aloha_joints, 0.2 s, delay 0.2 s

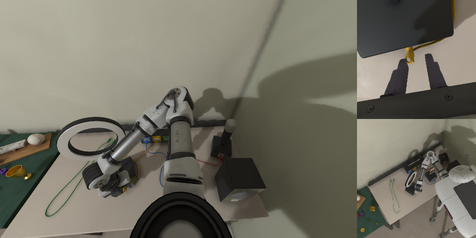R joints 3 102 -112 138 80 -74 104, 417 261 64, 12 -6 -99, 52 -85 11, 30. Torso joints 670. Base. Camera 252 4 686, 72 3 -70, 4 -100 0
[0.046, 1.784, -1.952, 2.405, 1.392, -1.284, 1.811, 0.27, 0.670, 0.000, 0.000, 0.000]

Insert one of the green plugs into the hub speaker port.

[0.256, 1.878, -1.850, 2.497, 1.521, -1.288, 1.830, 0.27, 0.670, 0.000, 0.000, 0.000]
